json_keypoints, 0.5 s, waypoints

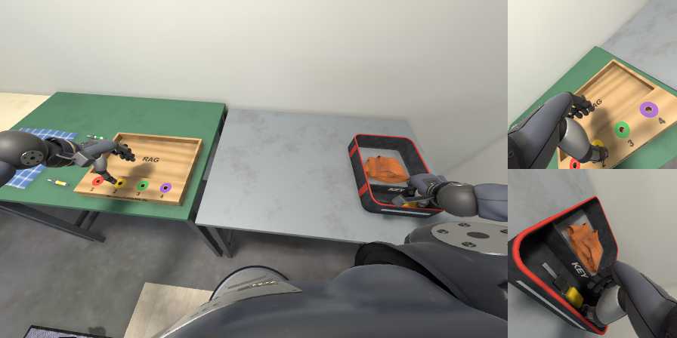R 242 -601 62, -16 -41 -90, 93 -37 0, 31, tips 15 23 125, 21 69 126, 4 69 126, -13 70 122, -28 70 109. L 532 289 151, -2 0 -100, -90 44 2, 70, tips 15 -5 125, 21 -89 125, 4 -89 125, -12 -90 121, -28 -91 109. Head -15 55. Camera 120 -18 606, 55 -15 -82, -26 -97 0
{"right": {"points": [261.6, -552.4, 169.6, 218.3, -592.0, 61.9, 265.4, -610.9, 61.9], "thumb": [14.9, 23.3, 124.5], "index": [20.9, 68.9, 125.7], "middle": [3.7, 69.3, 125.7], "ring": [-12.7, 69.6, 121.8], "little": [-27.7, 70.0, 109.4]}, "left": {"points": [534.2, 288.4, 271.0, 492.0, 308.5, 151.7, 572.3, 268.9, 150.3], "thumb": [15.0, -4.5, 124.6], "index": [21.5, -89.0, 125.2], "middle": [3.7, -89.2, 125.3], "ring": [-12.3, -89.5, 121.5], "little": [-28.0, -91.1, 108.6]}, "head": [-0.259, 0.960]}

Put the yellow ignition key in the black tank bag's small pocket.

{"right": {"points": [262.9, -547.6, 194.6, 219.3, -587.0, 86.9, 266.9, -606.2, 86.8], "thumb": [15.0, 23.3, 124.5], "index": [20.9, 70.9, 125.7], "middle": [3.8, 70.8, 125.7], "ring": [-12.7, 71.5, 121.7], "little": [-27.7, 73.4, 109.3]}, "left": {"points": [534.3, 288.5, 270.9, 492.1, 308.7, 151.7, 572.4, 268.9, 150.2], "thumb": [15.0, -4.6, 124.6], "index": [21.4, -89.2, 125.1], "middle": [3.8, -89.4, 125.3], "ring": [-12.2, -88.9, 121.4], "little": [-27.6, -90.8, 109.0]}}
